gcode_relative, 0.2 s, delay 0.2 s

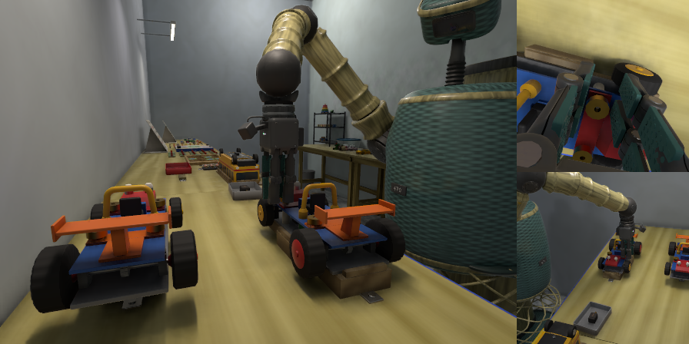R 605 148 105, 1 0 -100, 8 -100 0, 29. Camera 758 681 246, -21 -96 -18, -98 21 0

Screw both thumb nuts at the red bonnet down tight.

G91 G1 X-2.7 Y-0.1 Z13.7 A0.0 B0.0 C11.9 S51.4
